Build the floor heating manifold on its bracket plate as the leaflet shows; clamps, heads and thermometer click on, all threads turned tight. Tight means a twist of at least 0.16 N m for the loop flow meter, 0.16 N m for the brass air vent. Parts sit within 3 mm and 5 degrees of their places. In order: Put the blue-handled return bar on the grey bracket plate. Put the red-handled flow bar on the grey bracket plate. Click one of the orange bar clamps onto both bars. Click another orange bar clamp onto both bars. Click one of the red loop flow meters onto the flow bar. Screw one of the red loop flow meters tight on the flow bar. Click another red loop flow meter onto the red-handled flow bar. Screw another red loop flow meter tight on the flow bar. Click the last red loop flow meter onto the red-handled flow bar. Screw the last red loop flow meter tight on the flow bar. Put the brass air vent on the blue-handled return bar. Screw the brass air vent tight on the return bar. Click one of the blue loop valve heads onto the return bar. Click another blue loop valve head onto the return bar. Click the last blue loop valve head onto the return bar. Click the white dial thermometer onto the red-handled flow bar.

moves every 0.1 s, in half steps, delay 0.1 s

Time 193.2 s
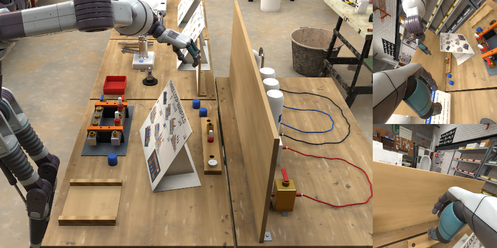C535 R504714678538592513576477440039t521528653i530587654m506588655e426628587 L440714766544589515443515581036t521470653i530414654m506414654e309658843

R564558441504528507500e513546506
R556562439502526511500e511546507
R546570441500524514500e511548510
R539576442500524519500e512550511
R535580443498520523500e512552516
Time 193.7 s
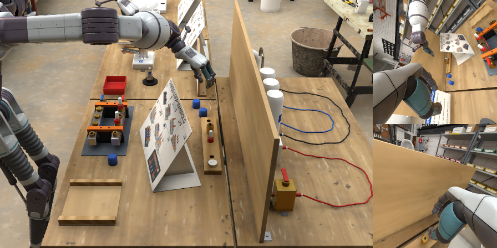C535 R519730662530595507561486422039t521528653i530587654m506588655e429640589 L440714766544589515443514581036t521470653i530414654m506414654e309658843

R532584445495518526500e511554521
R528584450495514526500e509554525
R520588457494508525500e510558527
R514586465496504519500e508558524
R511578472498500515500e506552520
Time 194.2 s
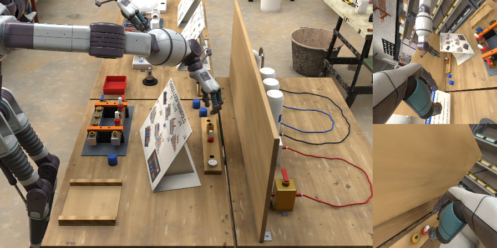C535 R525754649507600501553497415039t521528653i530587654m506588655e432655595 L440715766544589515443514581036t521470653i530414654m506414654e309658843

R507562481498500508500e502540518
R503552489498500504500e502534515
R500544496498500501500e502528511
R501536497e500522507
R502518499500500500500
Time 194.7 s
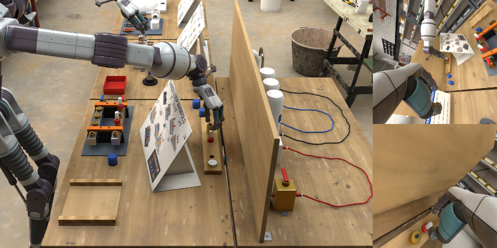C535 R526769645500600500552500415039t521528653i530587654m506588655e433666599 L440715766544589515443514581036t521470653i530414654m506414654e309658843

R500506500
hold
hold
R502506499t500501501m500498500
R501514497t500505501i500497501m500495500
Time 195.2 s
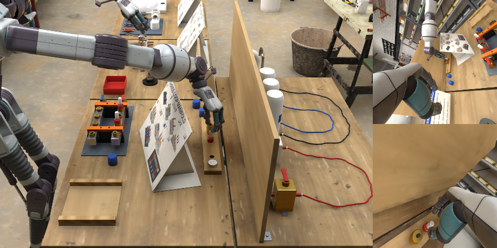C535 R527770645500600500553500415039t521528653i530587654m506588655e433668600 L440714766544589515443515581036t521470653i530414654m506414654e309658843

R499522498t500505500m500495500
R502522499t500506500i500496500m500495500
R502524499t500504499m500499499
R500524500t501510498i500493498m500497499
R499522498t500500499i500499500m500499500
